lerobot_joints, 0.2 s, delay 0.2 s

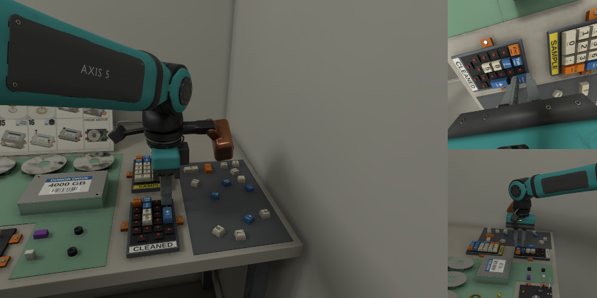R joints -18 -4 112 0 71 58, 576 167 31, 1 0 -100, 64 77 0, 16. Camera 255 -191 379, 74 51 -45, 60 -80 7
{"j1.pos": -18.0, "j2.pos": -4.0, "j3.pos": 112.2, "j4.pos": -0.2, "j5.pos": 71.4, "j6.pos": 57.6, "grip.pos": 15}

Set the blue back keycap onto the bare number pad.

{"j1.pos": -17.9, "j2.pos": -4.0, "j3.pos": 112.2, "j4.pos": -0.2, "j5.pos": 71.5, "j6.pos": 57.5, "grip.pos": 29}
